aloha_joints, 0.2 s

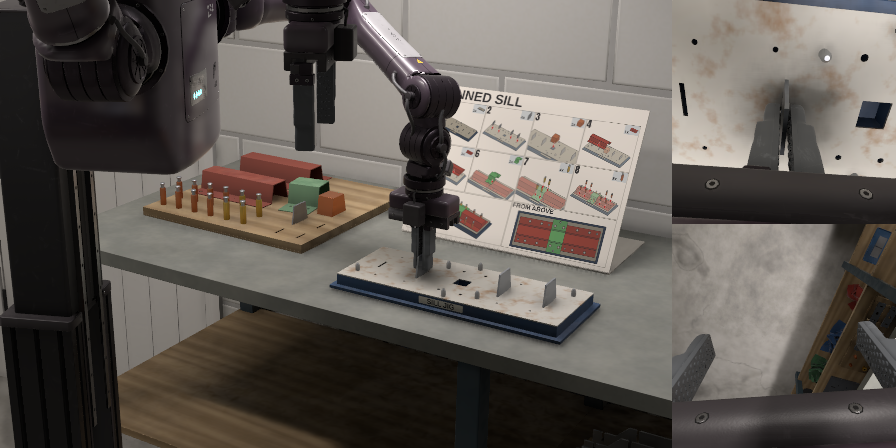R joints 2 137 27 126 -75 52 145, 350 -272 429, 0 0 -100, 0 100 0, 110. L joints 86 59 -115 104 -63 -9 21, 418 289 52, 0 0 -100, 92 -39 0, 6. Torso joints 837. Base. Camera 593 -1474 746, -17 93 -33, 98 18 -1
[1.500, 1.030, -2.005, 1.823, -1.093, -0.160, 0.366, 0.06, 0.028, 2.387, 0.478, 2.200, -1.315, 0.908, 2.525, 1.00, 0.837, 0.000, 0.000, 0.000]

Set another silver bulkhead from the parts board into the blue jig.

[1.499, 1.030, -2.006, 1.822, -1.091, -0.161, 0.366, 0.24, 0.028, 2.387, 0.478, 2.200, -1.315, 0.909, 2.525, 1.00, 0.837, 0.000, 0.000, 0.000]
